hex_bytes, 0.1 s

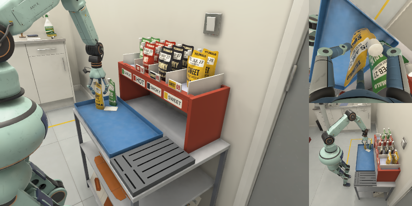R -324 459 1090, 0 100 0, 79 0 61, 52, tips 0 -34 146, 29 17 146, -29 17 146. Base. Camera 571, 1 44 90, 100 -2 0

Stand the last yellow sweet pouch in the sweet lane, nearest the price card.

800800800800800800AAD8008398007CE7E87FF8327E8800800800800
